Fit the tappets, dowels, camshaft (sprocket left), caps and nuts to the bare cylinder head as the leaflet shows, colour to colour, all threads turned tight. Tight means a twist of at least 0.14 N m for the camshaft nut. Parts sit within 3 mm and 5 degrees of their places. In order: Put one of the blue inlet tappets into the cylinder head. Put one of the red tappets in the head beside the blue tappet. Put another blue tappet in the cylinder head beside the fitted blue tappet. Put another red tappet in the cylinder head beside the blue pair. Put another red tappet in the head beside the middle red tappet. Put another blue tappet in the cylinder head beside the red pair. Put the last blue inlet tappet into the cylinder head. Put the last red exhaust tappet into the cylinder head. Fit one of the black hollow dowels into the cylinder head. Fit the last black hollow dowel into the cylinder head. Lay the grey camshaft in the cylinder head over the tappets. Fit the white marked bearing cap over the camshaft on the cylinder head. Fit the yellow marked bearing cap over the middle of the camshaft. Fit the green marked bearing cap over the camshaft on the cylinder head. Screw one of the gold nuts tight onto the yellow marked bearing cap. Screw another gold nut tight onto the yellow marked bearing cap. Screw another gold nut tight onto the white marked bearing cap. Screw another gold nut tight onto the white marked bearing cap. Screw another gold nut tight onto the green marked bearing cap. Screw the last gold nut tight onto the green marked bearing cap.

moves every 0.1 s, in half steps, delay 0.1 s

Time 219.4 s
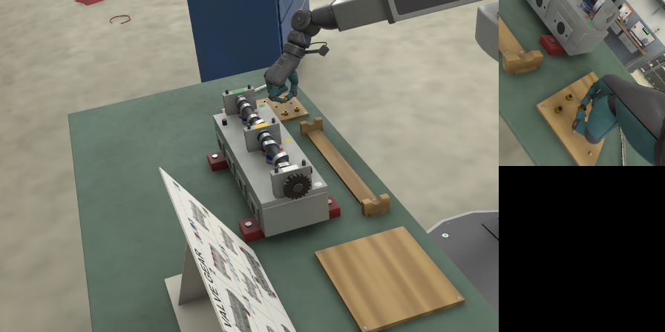C533 R503710644499600501421500439000t518536604i519559604m507533578r492529571l483530562e545653653

R489442456498464498500i501495497m500499496r500499496l500500498
R488440454500464500500m500499496r500500496l500501498
R488440454500464500500
R488442454498464500500m500500497r500500497
R488442452498464500500
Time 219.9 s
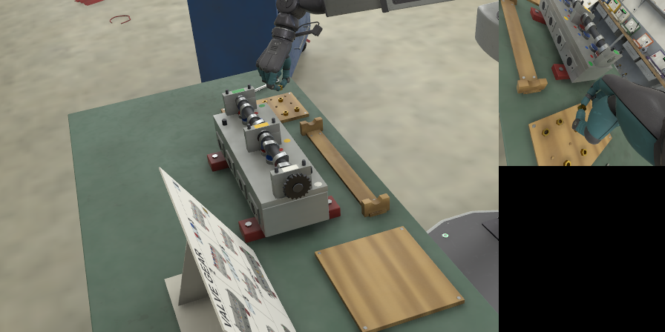C533 R501694632499600501444500417000t518536604i519559604m507531572r492529566l483531557e537640648

R488440452498464498500
R488440452498464498500
R486444448500464500500
R485450444500464500500
R483458440498464498500
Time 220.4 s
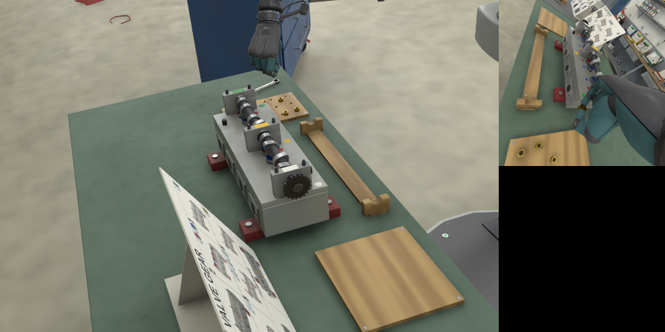C533 R498678619499600500476500403000t518536604i519559604m507532570r492528565l483531557e525626640

R484466436498464498500
R482474431498464500500
R483482429498464500500
R483488425500464500500
R481496425500466500500
